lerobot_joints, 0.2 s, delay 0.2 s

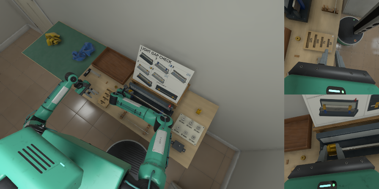R joints 54 -2 -93 79 10 -88 -81, 590 118 977, 68 -13 -72, -18 -98 0, 28. L joints 0 45 -2 104 73 -97 94, 438 385 996, -9 -44 -89, -98 19 0, 24. Torso joints 867. Base. Camera 220 -218 2022, 33 21 -92, 40 -91 -6
{"right_j1.pos": 53.6, "right_j2.pos": -1.6, "right_j3.pos": -92.8, "right_j4.pos": 79.2, "right_j5.pos": 10.1, "right_j6.pos": -87.6, "right_j7.pos": -81.2, "right_grip.pos": 26, "left_j1.pos": -0.2, "left_j2.pos": 45.3, "left_j3.pos": -1.9, "left_j4.pos": 104.0, "left_j5.pos": 72.8, "left_j6.pos": -97.1, "left_j7.pos": 93.9, "left_grip.pos": 22, "t1.pos": 866.9, "forward.pos": 0.0, "left.pos": 0.0, "turn_left.pos": 0.0}

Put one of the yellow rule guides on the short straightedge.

{"right_j1.pos": 52.8, "right_j2.pos": -2.2, "right_j3.pos": -92.9, "right_j4.pos": 77.2, "right_j5.pos": 10.2, "right_j6.pos": -86.6, "right_j7.pos": -81.1, "right_grip.pos": 0, "left_j1.pos": -0.2, "left_j2.pos": 45.3, "left_j3.pos": -1.9, "left_j4.pos": 104.0, "left_j5.pos": 72.8, "left_j6.pos": -97.1, "left_j7.pos": 93.9, "left_grip.pos": 22, "t1.pos": 866.9, "forward.pos": 0.1, "left.pos": 0.1, "turn_left.pos": 0.0}
